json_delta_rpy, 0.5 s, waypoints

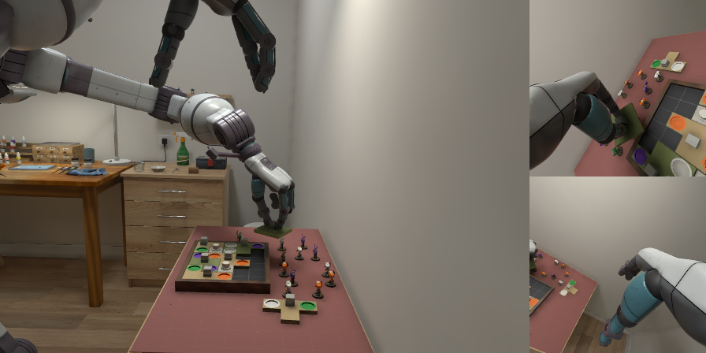R 653 -233 1215, 0 0 -100, 100 0 0, 119, tips 21 -14 152, 30 130 154, 6 130 155. L 766 130 894, 9 13 -99, -87 50 -1, 4, tips 21 -40 153, 24 -74 155, 9 -54 87. Base. Camera 726 -764 1181, 1 98 -19, 100 -1 3

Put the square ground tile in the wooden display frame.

{"right": {"position": {"x": 0.1, "y": -1.0, "z": -0.3}, "rotation": {"roll": 0.1, "pitch": 0.0, "yaw": 0.0}}, "left": {"position": {"x": -52.9, "y": -107.2, "z": -15.3}, "rotation": {"roll": 0.2, "pitch": -0.6, "yaw": 29.8}, "grip": 0.00, "thumb": {"thumb_x": 2.0, "thumb_y": -3.0, "thumb_z": -1.0}, "index": {"index_x": 0.4, "index_y": 3.5, "index_z": -0.9}, "middle": {"middle_x": -0.5, "middle_y": 0.0, "middle_z": 0.4}}, "base": {"forward": -0.1, "left": 0.0, "turn_left": 0.0}}
